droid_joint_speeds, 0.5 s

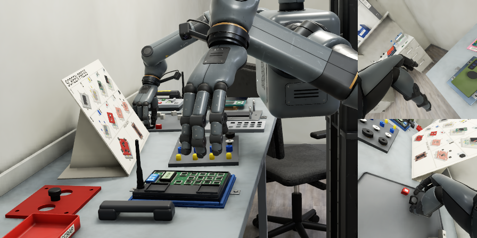R joints 63 102 -86 96 144 -51 -80, 468 -454 21, -2 -1 -100, 47 89 -2, 17, tips 17 23 124, 26 69 125, 6 44 75, -13 40 67. L joints -42 61 64 134 53 -105 61, 282 598 248, -1 2 -100, -39 -92 -1, 96, tips 17 13 122, 29 -106 123, 6 -107 125, -18 -107 121. Torso joints 637. Base. Camera 297 1381 460, 4 -97 -23, -100 -2 -6

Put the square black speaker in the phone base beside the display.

[0.00, 0.01, 0.00, 0.01, 0.00, 0.00, -0.01, 0.91, 0.000, 0.014, -0.001, -0.001, -0.010, -0.001, 0.000, 0.000, 0.000, 0.000, 0.000, 0.000, 0.00, 0.00, 0.00, 0.00, 0.00, 0.00, 0.00, 0.00, 0.000, 0.000, 0.000, 0.000, 0.000, 0.000, 0.000, 0.000, 0.000, 0.000, 0.000, 0.000, 0.000, 0.000, 0.000, 0.000]
